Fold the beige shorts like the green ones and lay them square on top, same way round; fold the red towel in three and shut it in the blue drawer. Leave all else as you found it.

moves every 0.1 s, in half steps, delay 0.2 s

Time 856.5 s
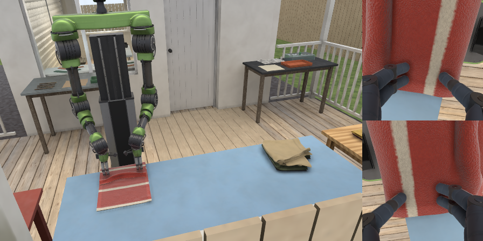C527 R371755588501600493522492403048t500465646i512530646m488530646e331665642 L421756599502600493477507597048t500535646i512470646m488470646e440665664

R501500494t500495500i500504500m500505500 L501500494t500505500i500495500m500495500
R501500494i500503500 L501500494t500504500
R501500494t500495500i500505500m500505500 L501500494502500500500t500505500i500495500m500495500
R501500494502500500500m500503500 L501500494
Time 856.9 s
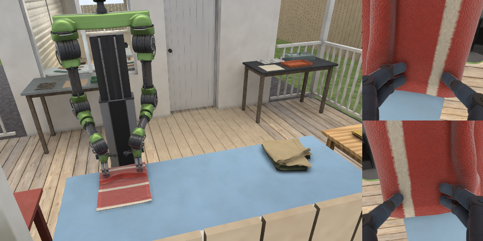C527 R371755586501600494522493403057t500460645i512534646m488535646e331665640 L422756597501600494477507597057t500540645i512465646m488466646e440665662

R501500494t500495500i500505500m500505500 L501498494t500506500i500495500m500495500
R501500494 L501498494
R501500494t500495500i500505500m500505500 L501500494t500506499i500495500m500495500
R501500494t500496500 L501500494i500497500
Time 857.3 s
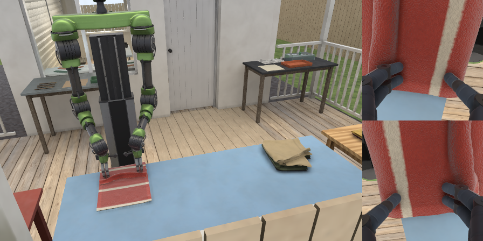C527 R371756585501600494522494403065t500456645i512539646m488538646e332665639 L422756596501600494477506597065t500543645i512461646m488461646e440665660

R501500494500500500500t500494500i500505500m500505500 L501500494502500500500t500505500i500495500m500495500
R501500494 L501500494
R501500494t500494500i500505500m500505500 L501500494t500505500i500495500m500495500
R501500494 L501500494m500497500
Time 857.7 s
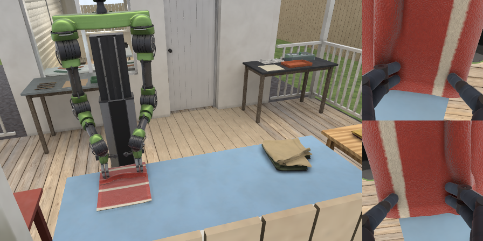C527 R371756584501600495522495403074t500452645i512543646m488543646e333665638 L422756595501600495477506597075t500549645i512457646m488457646e440665659

R501498494500500500500t500494500i500505500m500505500 L502498492t500505500i500495500m500495500
R501498494 L501498494
R501500494502500500500t500494500i500505500m500505500 L501498494t500505500i500495500m500495500
R501500494m500503500 L501500494t500504500
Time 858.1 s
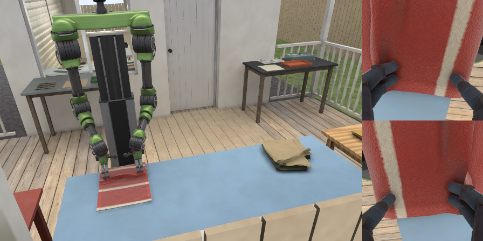C527 R372756583501600495522495403085t500447645i512548646m488549647e334665637 L422756594501600496477504597085t500553645i512452647m488452647e439665658

R501500494t500495499i500505500m500504500 L501500494t500505500i500495500m500495500
R501500494i500505500m500505500 L501500494
R501500494t500494499i500508500m500508500 L501500494502500500500t500505500i500495500m500495500
R501500494i500507500m500507500 L501500494
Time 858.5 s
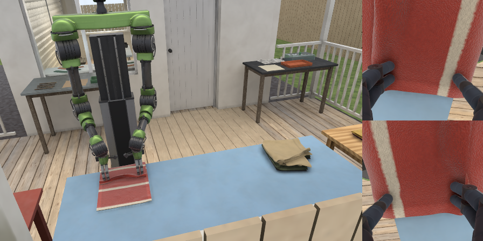C527 R372755582501600496522496403093t500442645i512552647m488552647e335665635 L423755593501600496477504597094t500558645i512447647m488447647e439665656

R503500495t500495500i500509499m500508499 L501500494t500505500i500494500m500495500
R504498493m500507499 L502500492t500504500
R504498493t500495500i500509499m500509499 L502500492t500505500i500492500m500493500
R502498492i500508499 L502500492i500493499
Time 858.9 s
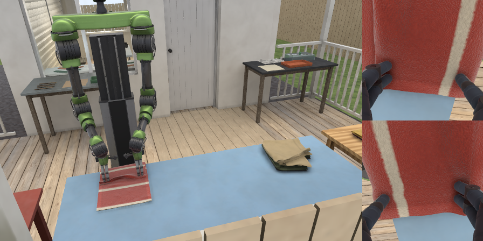C527 R372756581501600496522496403105t500437645i512558647m488559647e335665634 L423756592501600497477503597103t500563645i512443647m488443647e439665655

R501500494t500495500i500509499m500508499 L501500494t500505500i500492499m500492499
R501500494m500505499 L501498494i500493499m500493499
R501500494t500496500i500507499m500506499 L503500495t500505499i500492498m500492498
R501500494502500500500 L503500495t500504499i500494499m500493499
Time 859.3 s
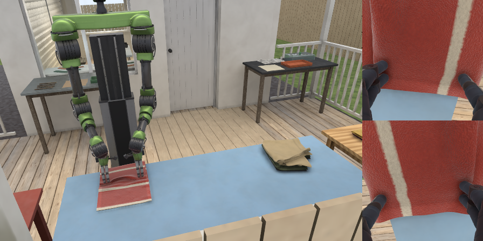C527 R373755579501600496522496403118t500432645i512567646m488567646e336665633 L423756590501600497477503597114t500567646i512436647m488436647e439665653

R501500494t500496500i500505499m500505499 L503500495t500505499m500493499
R501500494i500503500m500503500 L501500494i500500501m500495499
R501500494t500496500i500504500m500504500 L501498494t500505499i500500501m500497500
R501500494m500502500 L501498494t500503500m500501501
